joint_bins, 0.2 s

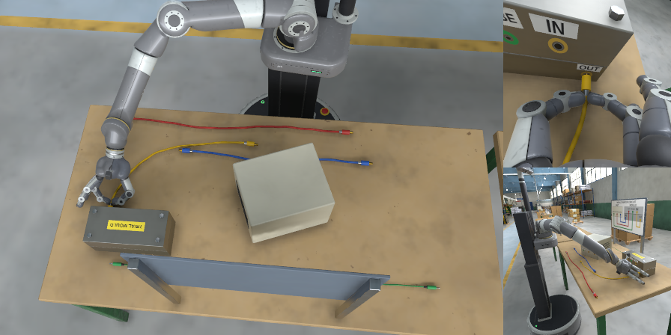R joints 74 78 42 69 7 18 -7, 684 -536 882, 75 -5 -66, 9 -98 18, 2, tips 0 -15 159, 30 95 176, 0 10 162, -30 95 176. Torso joints 848. Base. Camera 1115 98 2408, -39 -11 -91, -19 98 -3

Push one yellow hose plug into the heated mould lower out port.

126 128 127 127 129 128 130 1 128 130 127 128 128 128 128 126 127 128 128 128 128 128 128 128
